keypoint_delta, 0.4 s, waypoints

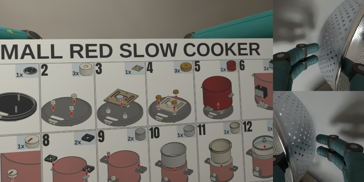R 52 217 401, -62 78 -5, 78 63 6, 12, tips 0 -25 146, 12 4 144, -12 4 143. L -195 207 389, 64 76 5, 76 -65 6, 11, tips 0 21 147, 12 -7 144, -12 -8 144. Base. Head -4 29. Camera 273, 0 48 88, 100 0 0

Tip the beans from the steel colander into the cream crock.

R505502500450459496551541504t500467496i500540502m500541503 L494500500548459504455539496t500533495i500463502m500463502 B500500500
